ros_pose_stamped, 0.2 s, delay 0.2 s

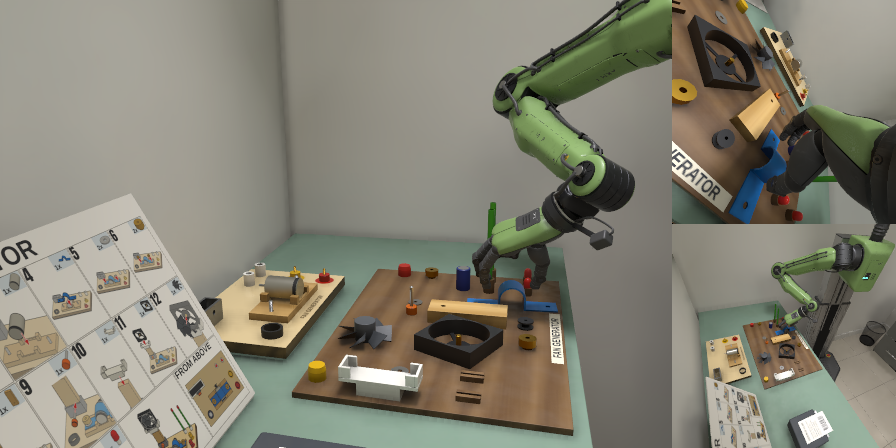R 103 -414 58, -40 -16 -90, 29 -96 4, 61, tips 15 9 125, 24 85 126, 6 85 125, -10 40 66. Base. Camera 1079 -195 428, -84 -47 -27, -48 88 -3
pose: {position: {x: 0.1035, y: -0.4136, z: 0.0580}, orientation: {x: 0.965, y: 0.138, z: -0.215, w: 0.054}}
gripper: {position: 0.0607}
thumb: {thumb_x: 0.0153, thumb_y: 0.0092, thumb_z: 0.1247}
index: {index_x: 0.0242, index_y: 0.0850, index_z: 0.1255}
middle: {middle_x: 0.0063, middle_y: 0.0849, middle_z: 0.1253}
ring: {ring_x: -0.0098, ring_y: 0.0404, ring_z: 0.0657}
base: {forward: 0.0000, left: 0.0000, turn_left: 0.000}

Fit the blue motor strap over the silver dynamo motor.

pose: {position: {x: 0.0986, y: -0.4154, z: 0.0339}, orientation: {x: 0.966, y: 0.136, z: -0.216, w: 0.038}}
gripper: {position: 0.0606}
thumb: {thumb_x: 0.0154, thumb_y: 0.0091, thumb_z: 0.1247}
index: {index_x: 0.0242, index_y: 0.0852, index_z: 0.1255}
middle: {middle_x: 0.0062, middle_y: 0.0844, middle_z: 0.1254}
ring: {ring_x: -0.0099, ring_y: 0.0405, ring_z: 0.0650}
base: {forward: 0.0001, left: 0.0000, turn_left: 0.000}
